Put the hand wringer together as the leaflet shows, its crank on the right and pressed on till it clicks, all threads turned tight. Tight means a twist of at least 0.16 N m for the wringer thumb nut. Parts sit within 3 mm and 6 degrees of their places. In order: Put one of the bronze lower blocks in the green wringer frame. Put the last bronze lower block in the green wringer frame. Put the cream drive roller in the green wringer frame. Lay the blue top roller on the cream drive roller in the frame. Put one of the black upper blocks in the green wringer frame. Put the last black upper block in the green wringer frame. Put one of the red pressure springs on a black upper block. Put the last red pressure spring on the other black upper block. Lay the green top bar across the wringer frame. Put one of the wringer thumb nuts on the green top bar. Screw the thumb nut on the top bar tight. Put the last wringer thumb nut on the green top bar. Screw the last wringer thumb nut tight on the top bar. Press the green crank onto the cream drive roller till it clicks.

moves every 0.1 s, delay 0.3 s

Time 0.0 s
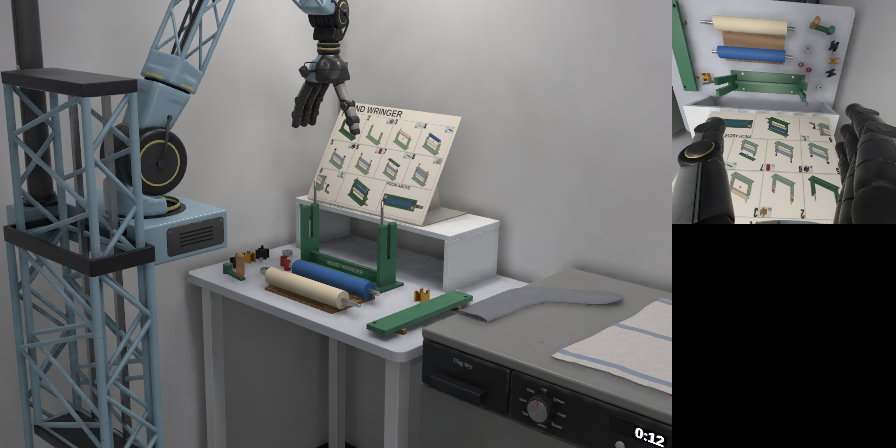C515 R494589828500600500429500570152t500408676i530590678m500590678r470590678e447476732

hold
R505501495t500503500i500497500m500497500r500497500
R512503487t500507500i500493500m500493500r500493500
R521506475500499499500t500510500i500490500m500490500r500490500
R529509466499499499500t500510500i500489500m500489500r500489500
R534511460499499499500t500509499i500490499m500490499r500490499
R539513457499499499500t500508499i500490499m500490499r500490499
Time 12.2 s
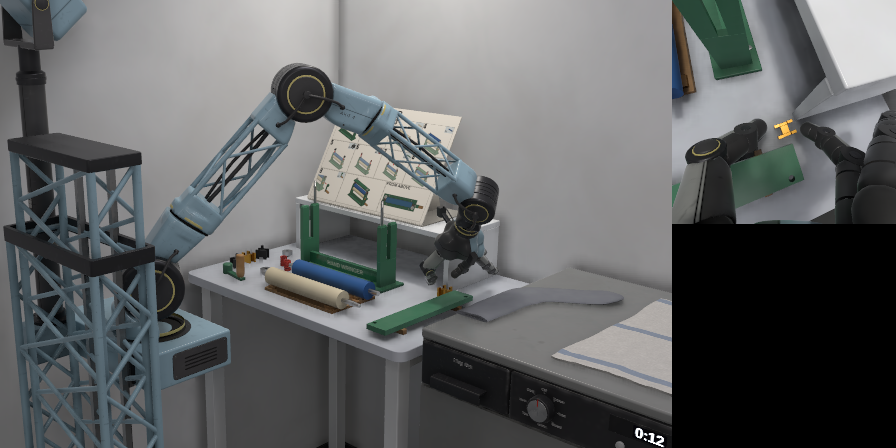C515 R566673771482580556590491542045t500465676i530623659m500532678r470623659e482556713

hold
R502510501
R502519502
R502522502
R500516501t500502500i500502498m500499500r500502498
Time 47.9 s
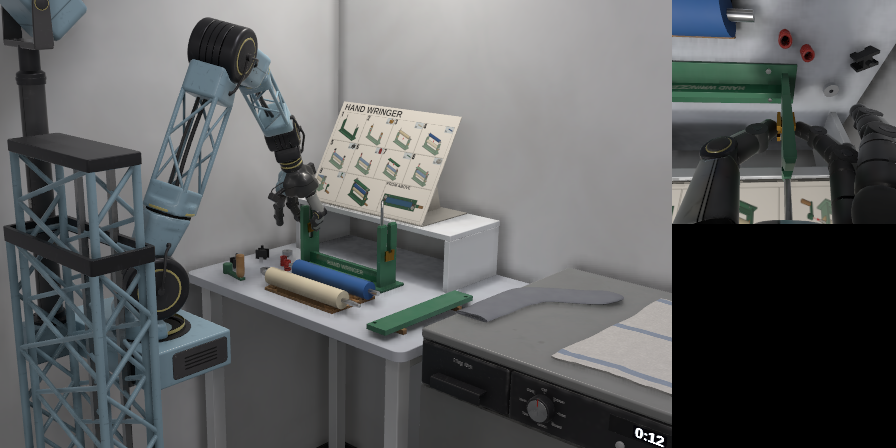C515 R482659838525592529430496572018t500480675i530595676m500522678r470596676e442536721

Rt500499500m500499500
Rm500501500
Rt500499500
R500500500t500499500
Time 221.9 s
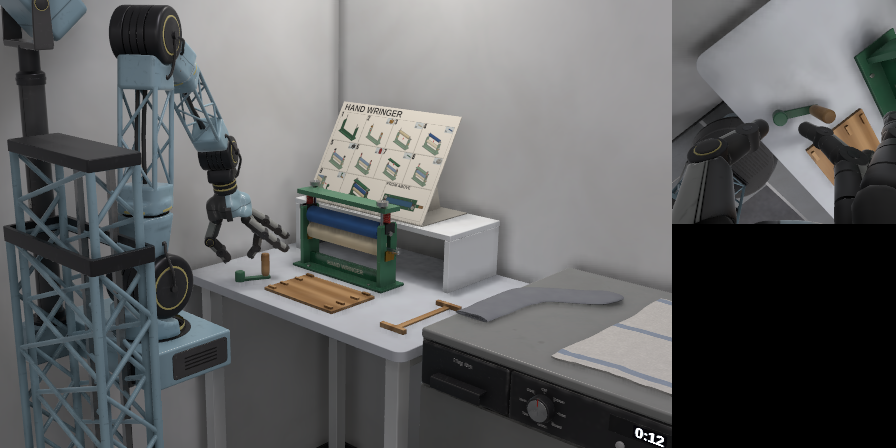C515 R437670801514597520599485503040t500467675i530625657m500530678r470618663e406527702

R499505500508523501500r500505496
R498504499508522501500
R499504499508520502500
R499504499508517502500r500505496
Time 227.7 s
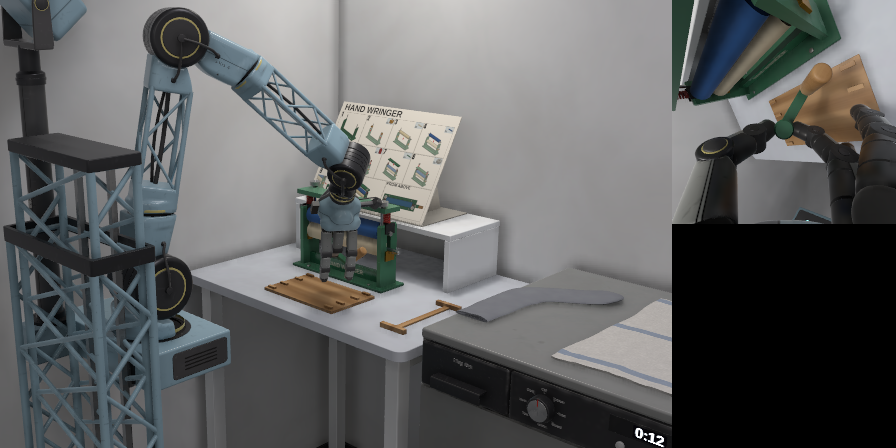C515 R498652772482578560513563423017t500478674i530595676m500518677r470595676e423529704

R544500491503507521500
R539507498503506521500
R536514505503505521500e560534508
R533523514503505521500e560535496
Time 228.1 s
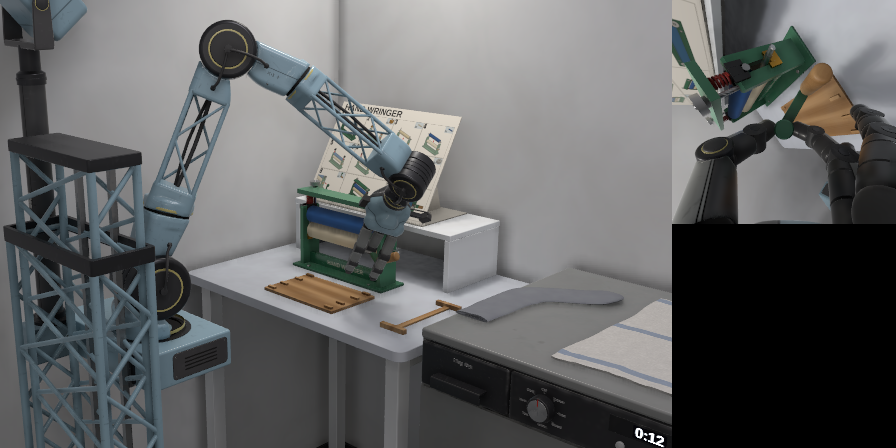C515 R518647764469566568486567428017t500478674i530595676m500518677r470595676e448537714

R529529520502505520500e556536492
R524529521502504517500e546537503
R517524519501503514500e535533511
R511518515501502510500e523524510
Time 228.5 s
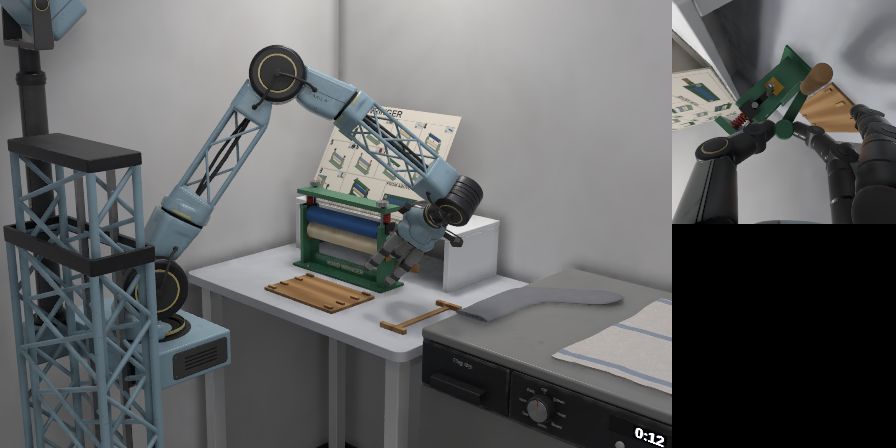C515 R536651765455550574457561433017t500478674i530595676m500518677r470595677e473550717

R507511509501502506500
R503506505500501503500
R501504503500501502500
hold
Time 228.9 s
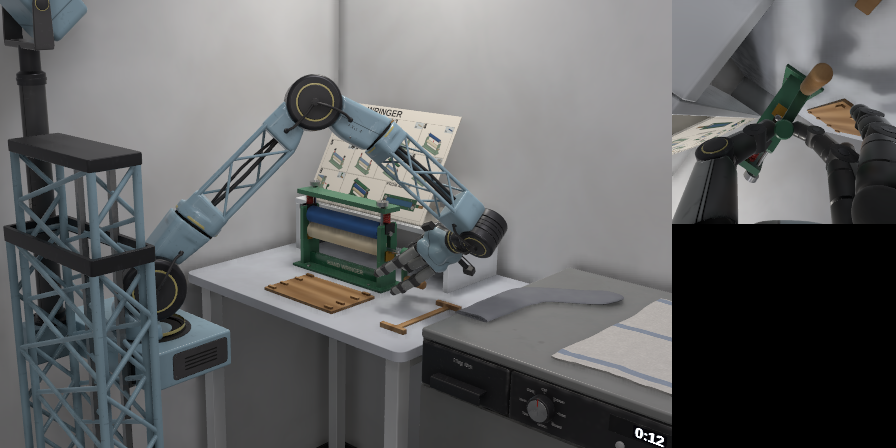C515 R545660772449539576443551436017t500478674i530595676m500518677r470595677e488564719

hold
R500500500
hold
hold
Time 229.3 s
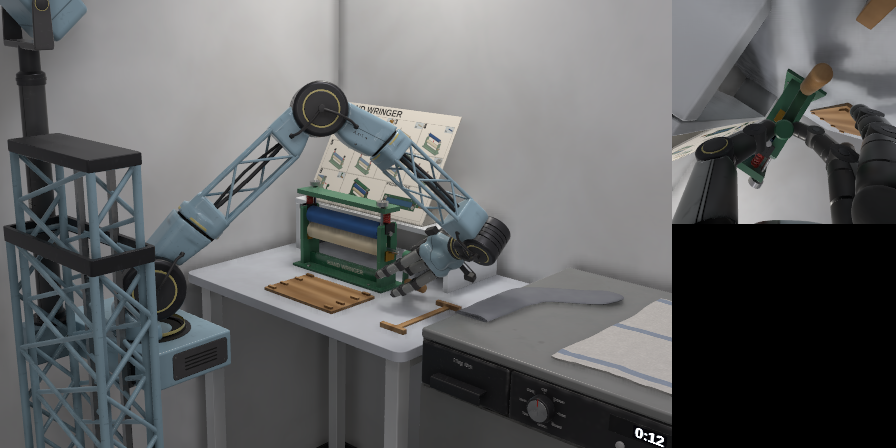C515 R546662774448536577440549437017t500478674i530595676m500518677r470595677e491566720

Rt500525489m500457474
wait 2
R500499501499499499500
R500498503496498498500
R500497506494498497500
R499498506495499498500
R497499505498499499500
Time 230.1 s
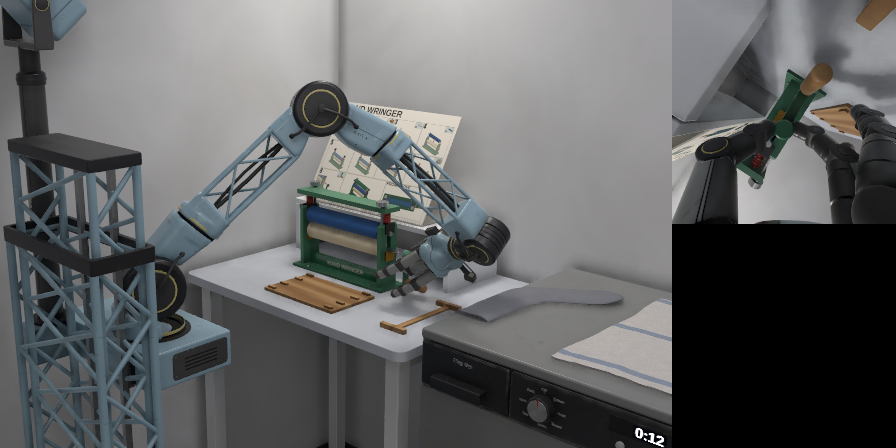C515 R546662774448537577441549436017t500478674i530595676m500518677r470595676e490566720

R496500503
R496500504
R496499504
R496500504
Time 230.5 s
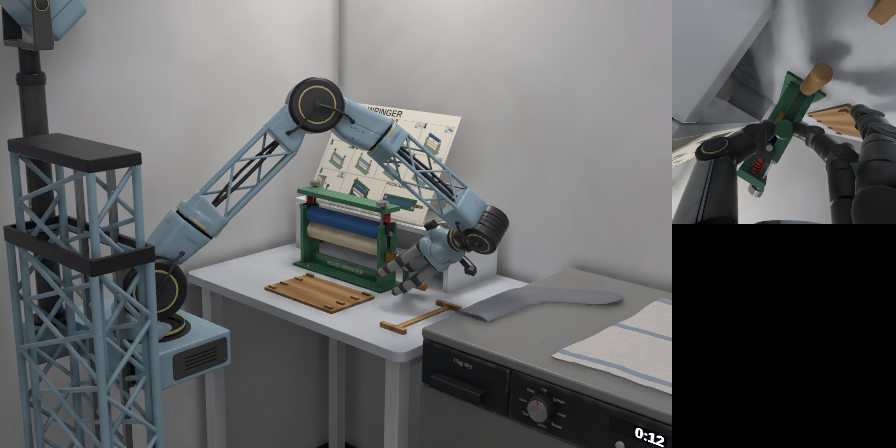C515 R545662776448543573443547432017t500478674i530595676m500518677r470595676e488565722

R495500504
R496500504
R496499504
R496499503
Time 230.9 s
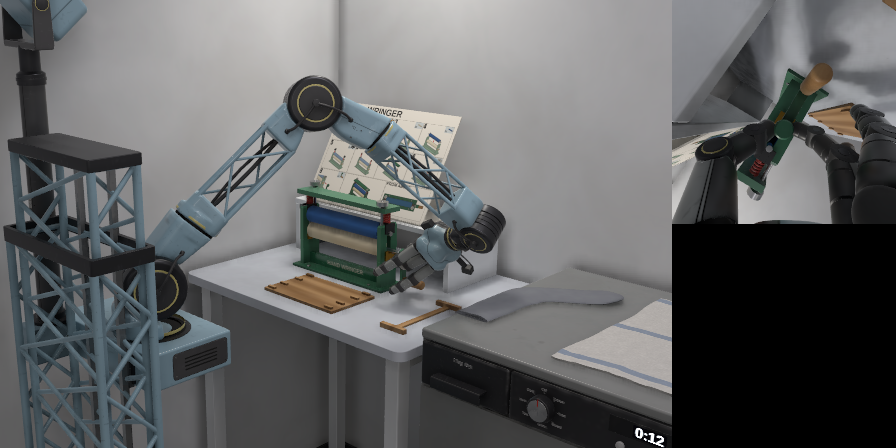C515 R544662777448543573443547432017t500478674i530595676m500518677r470595676e487564723

R496500503
R496500504
R496499504
R496499504
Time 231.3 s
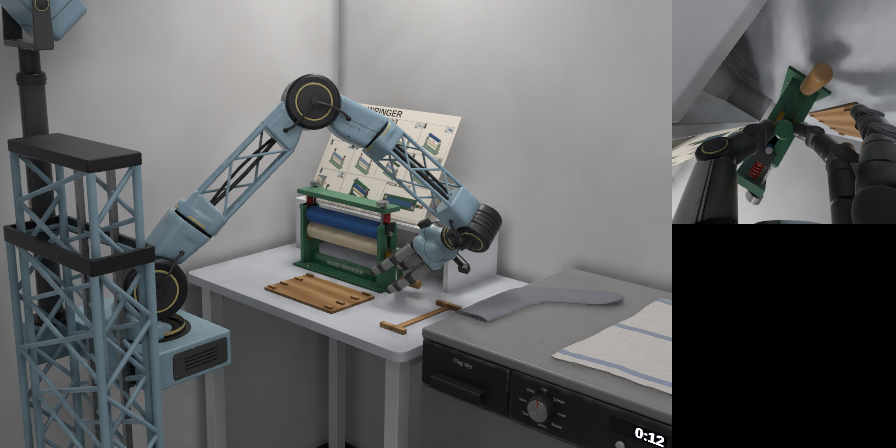C515 R542662779448543573443547432017t500478674i530595676m500518677r470595677e486563723

R496499503
R496500504
R496499504
R496499504
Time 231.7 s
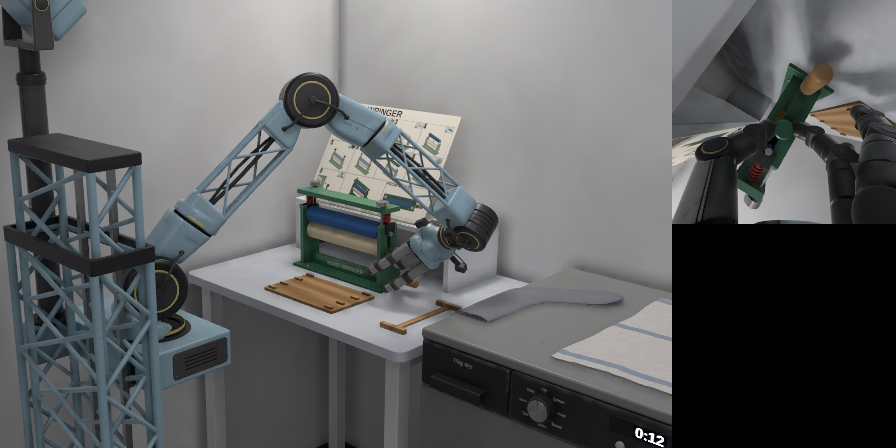C515 R540662781448543573443547432017t500478674i530595676m500518677r470595676e485562724

R496499503
hold
hold
R500499500
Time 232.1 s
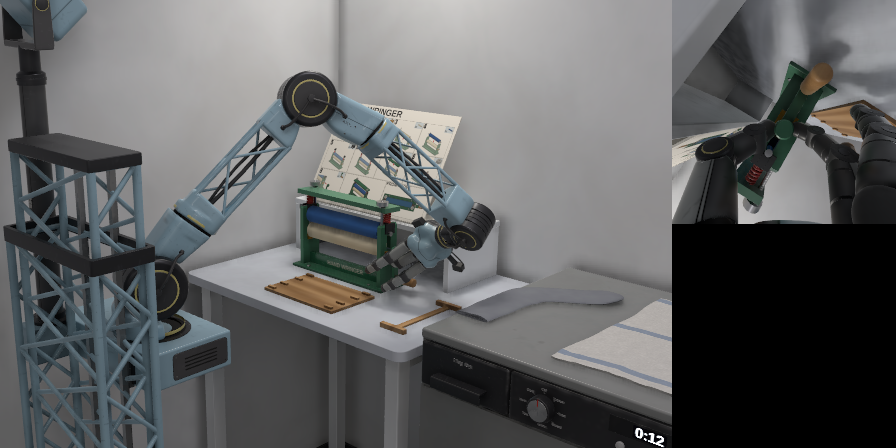C515 R539662782448543573443547432017t500478674i530595676m500518677r470595677e484562724

R501499499
R502499498
R503499497
hold
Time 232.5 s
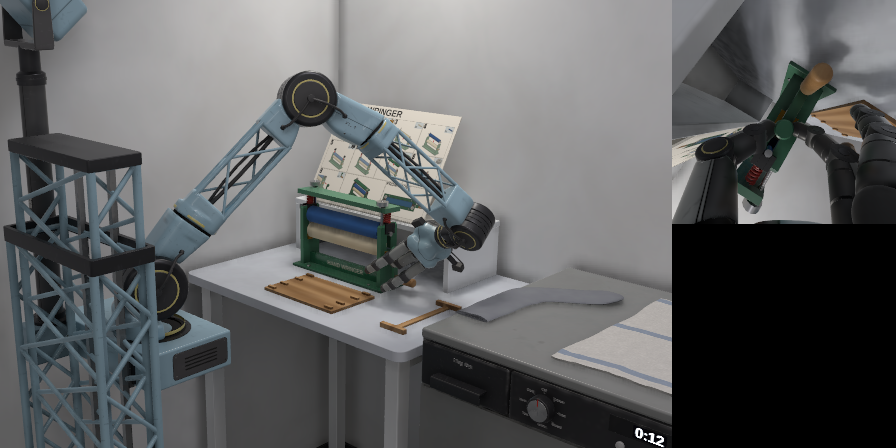C515 R539662782448543573443547432017t500478674i530595676m500518677r470595677e484562724

hold
R500500500
hold
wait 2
R500500500
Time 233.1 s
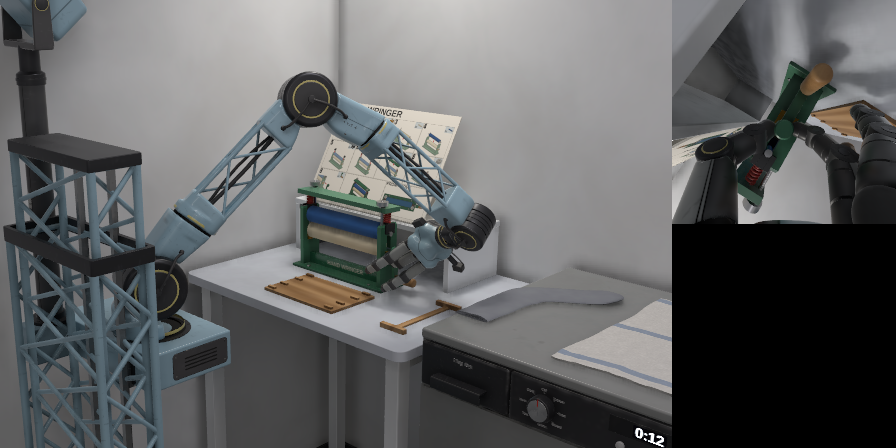C515 R539662782447543573443547432017t500478674i530595676m500518677r470595677e484562724

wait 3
Rt500518493m500468483
R501499498t500505498m500490496
R502499497t500499500m500500501
Rm500501500
hold
Rt500500499m500500499
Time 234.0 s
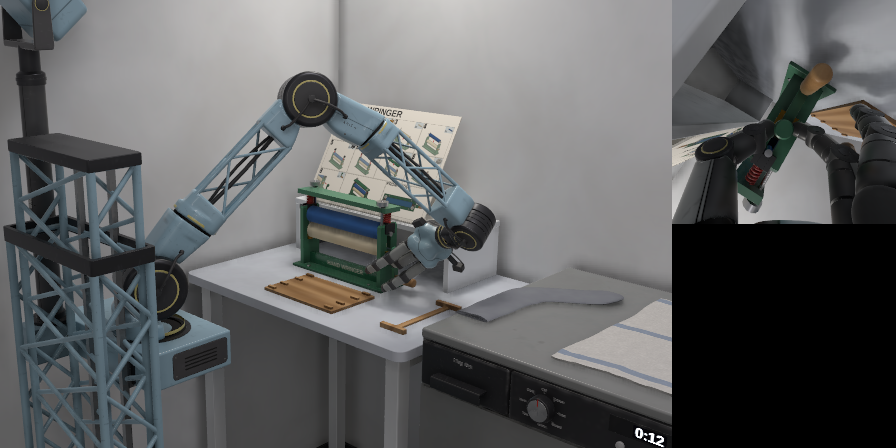C515 R539662782447543573443547432019t500477674i530595676m500519678r470595677e484562724

Rt500497500m500502499
Rt500492500i500511494m500508499r500511494
Rt500490501i500517491m500510499r500519490
Rt500493501i500517490m500507500r500523485
Rt500497501i500515490
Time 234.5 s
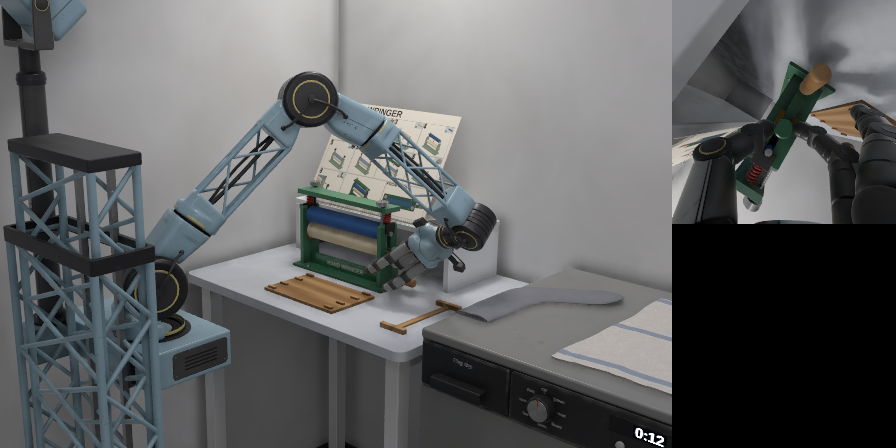C515 R540662781447543573443547432024t500474674i530595676m500522678r470595677e485562724

Rt500501501i500513490m500500501
R500500501r500505496
Ri500507495r500506495
Ri500504497
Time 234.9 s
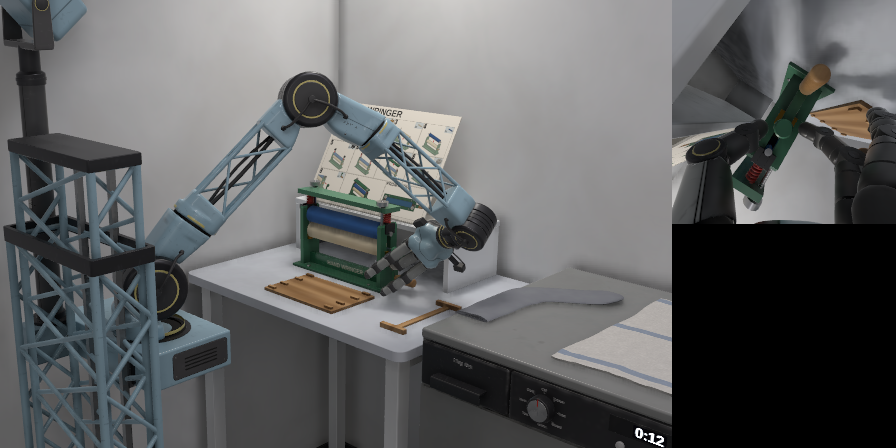C515 R540662781448543573443547432040t500466675i530613666m500530677r470615665e485562724

R500499498r500505496
R503496495r500505496
R510491486i500503497r500505496
R516484478r500505496
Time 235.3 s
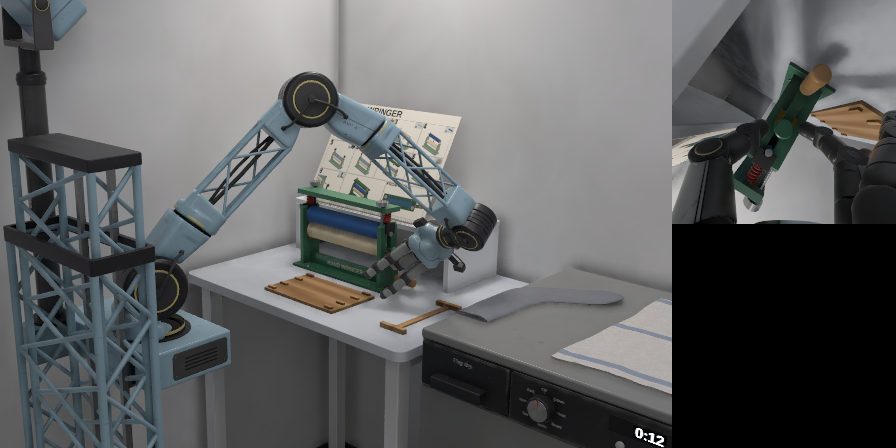C515 R540662781447543573443547432039t500468676i530625657m500530678r470616664e485562724

R517471471r500505496
R515458469
R512449467
R510447469e488488490
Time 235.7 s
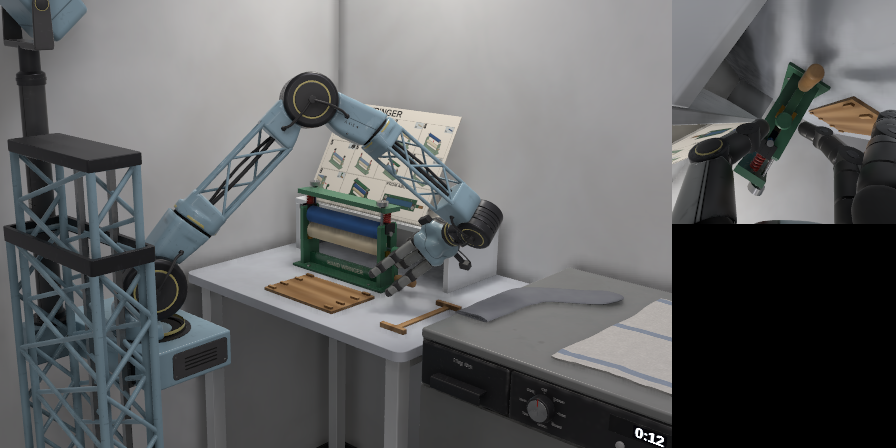C515 R543658776448543573443547432039t500468676i530622660m500530678r470621660e485562721

R507449472e489490496
R506454477e492492497
R505464481e496495496
R504476487e498499500
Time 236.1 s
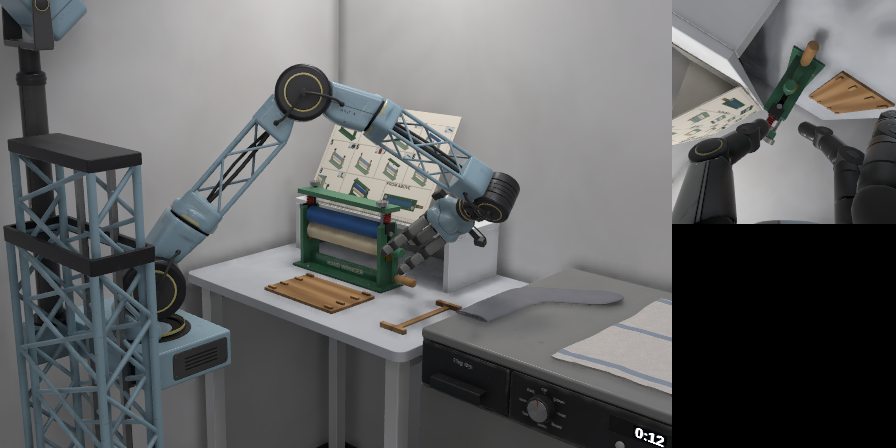C515 R549638762448544573443547432039t500468676i530623659m500530678r470625657e482557715

R502488494e500501502
hold
hold
hold
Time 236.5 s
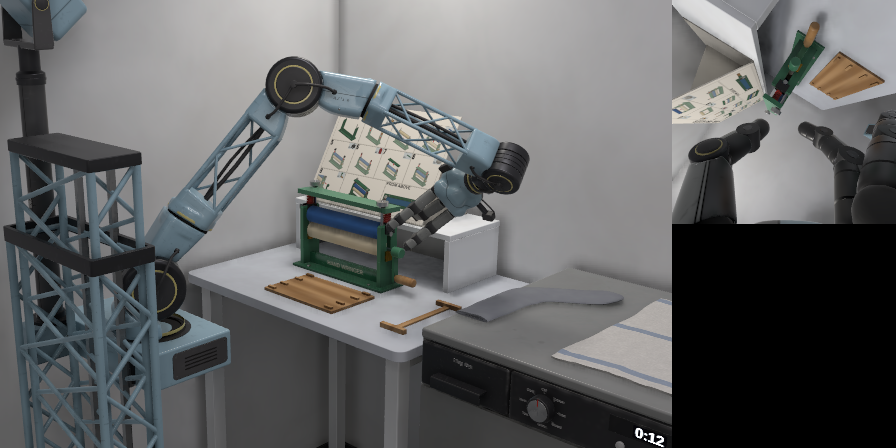C515 R551623754448544573443546432039t500468676i530623659m500530678r470625657e479554714

hold
hold
hold
hold
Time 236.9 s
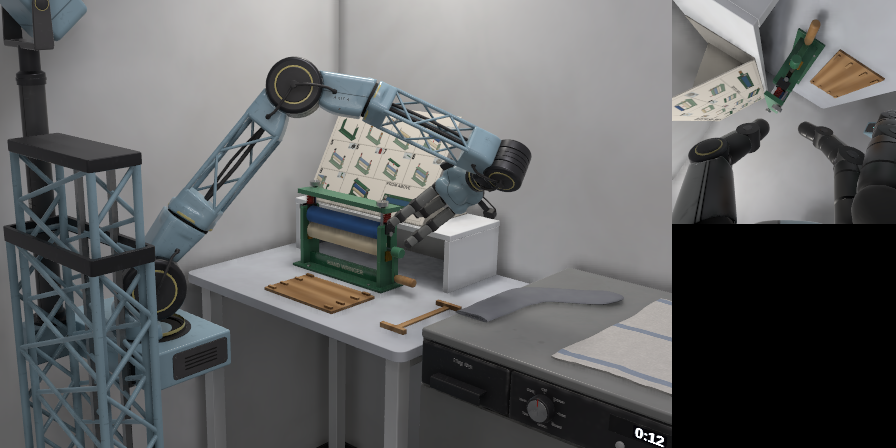C515 R551622753448543573444547432039t500468676i530623659m500530678r470625657e479555714

hold
hold
hold
hold
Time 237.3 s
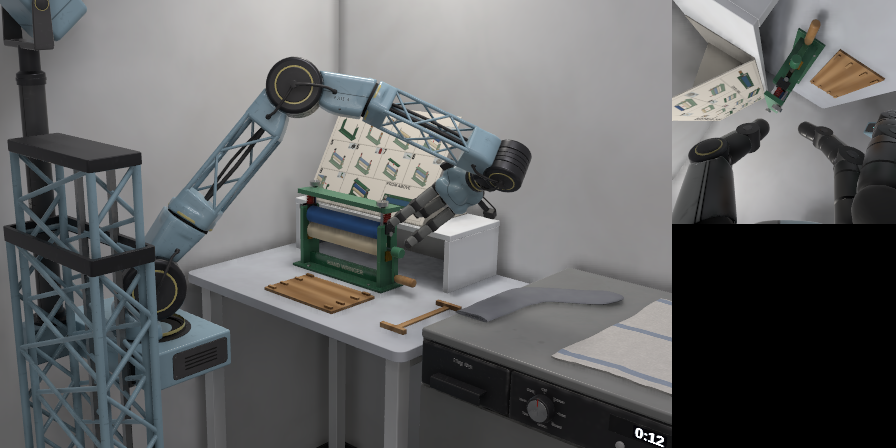C515 R551622753447543573444547432039t500468676i530623659m500530678r470625657e479555714

hold
hold
